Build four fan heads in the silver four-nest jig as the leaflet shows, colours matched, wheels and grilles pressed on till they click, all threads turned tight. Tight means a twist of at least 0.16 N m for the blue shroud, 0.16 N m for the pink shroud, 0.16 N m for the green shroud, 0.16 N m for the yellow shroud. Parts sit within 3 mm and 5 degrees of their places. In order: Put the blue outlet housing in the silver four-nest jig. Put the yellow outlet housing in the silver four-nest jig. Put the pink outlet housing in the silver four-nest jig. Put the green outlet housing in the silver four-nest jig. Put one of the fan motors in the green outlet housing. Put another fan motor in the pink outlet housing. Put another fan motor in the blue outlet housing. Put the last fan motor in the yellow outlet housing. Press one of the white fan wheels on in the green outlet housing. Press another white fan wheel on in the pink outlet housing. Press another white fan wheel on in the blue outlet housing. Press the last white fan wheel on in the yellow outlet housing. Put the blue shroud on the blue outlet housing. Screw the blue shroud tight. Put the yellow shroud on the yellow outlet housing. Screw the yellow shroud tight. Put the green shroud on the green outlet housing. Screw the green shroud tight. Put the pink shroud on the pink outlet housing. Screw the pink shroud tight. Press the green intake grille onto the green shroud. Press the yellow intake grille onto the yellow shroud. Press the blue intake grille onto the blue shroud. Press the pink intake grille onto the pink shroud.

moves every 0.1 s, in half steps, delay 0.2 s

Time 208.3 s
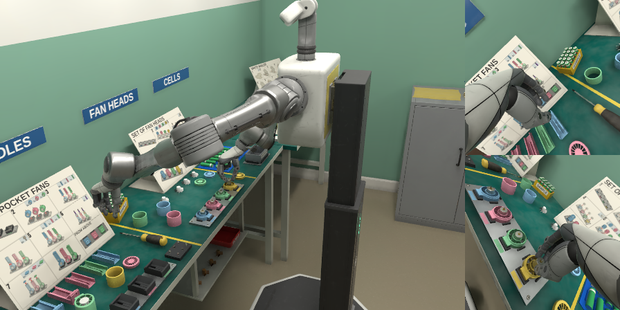C523 R488702653500600500401500489012t516536634i526564635m507563635r489546560e549646737 L393673542500600500579500439022t515468634i526431635m507430635r489456571e477586477

R503510500
hold
Rm500497499
hold
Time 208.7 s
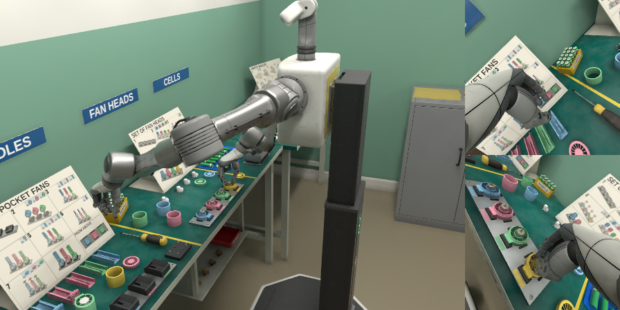C523 R488704653500600500401500489012t516535634i526564635m507563635r489546560e550647736 L393673542500600500579500439022t515468634i526431635m507430635r489456571e477586477

hold
Rt501506499i499496499m500499500
Rt500499500i500499500m500499500
Ri500501500m500501500
hold
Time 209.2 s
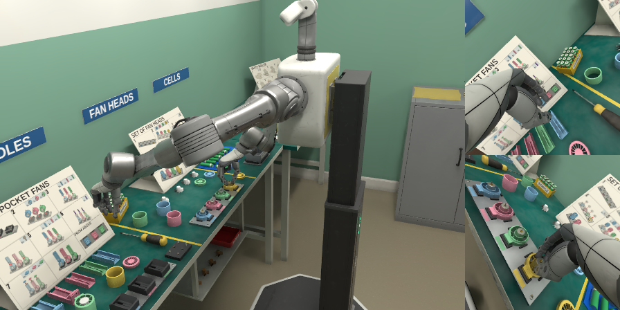C523 R488704653500600500401500489013t516534635i526564636m507563635r489546560e550647736 L393673542500600500579500439022t515468634i526431635m507430635r489456571e477586477

Rt500500499i500501500m500502500
Rt500499500i500501500m500502500
Rt499496500i500504500m500505501
hold
